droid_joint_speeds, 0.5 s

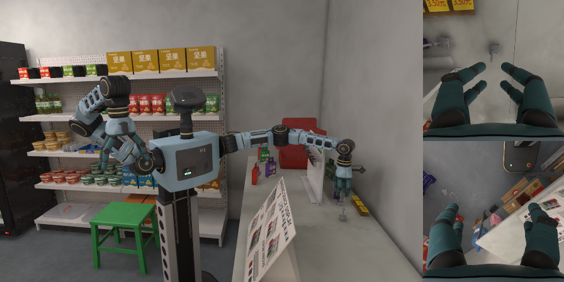R joints 19 137 11 98 -37 111 104, 302 -364 463, 0 0 -100, 0 100 0, 112, tips 19 -66 131, 19 66 131, -19 66 131, -19 -66 131. L joints 108 57 -123 47 -71 84 -64, 525 553 149, 0 0 -100, 64 -76 0, 24, tips 19 20 131, 19 -20 131, -19 -20 131, -19 20 131. Torso joints 704. Base. Camera 1069 -565 701, -80 55 -25, 58 82 -4

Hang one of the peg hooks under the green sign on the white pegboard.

[0.00, 0.00, 0.00, 0.00, 0.00, 0.00, 0.00, 0.00, 0.000, 0.000, 0.000, 0.000, 0.000, 0.000, 0.000, 0.000, 0.000, 0.000, 0.000, 0.000, -0.39, -0.03, 0.04, -0.08, 0.09, -0.32, -0.07, 0.78, 0.000, 0.000, 0.000, 0.000, 0.000, 0.000, 0.000, 0.000, 0.000, 0.000, 0.000, 0.000, 0.000, 0.000, 0.000, 0.000]
